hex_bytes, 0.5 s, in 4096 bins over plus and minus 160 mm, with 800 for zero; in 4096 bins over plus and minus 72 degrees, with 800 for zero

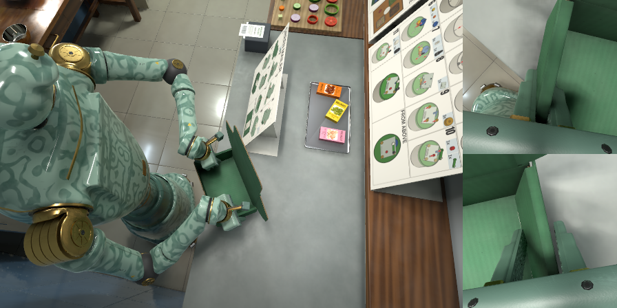R -8 929 137, 43 90 8, 35 -8 -93, 32. L -97 943 354, 32 94 12, 35 0 -94, 9. Base. Camera 975, -4 93 37, 100 4 0

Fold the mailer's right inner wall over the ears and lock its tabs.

7C48258877A280E7CAE66800800800800800800FF3801801800
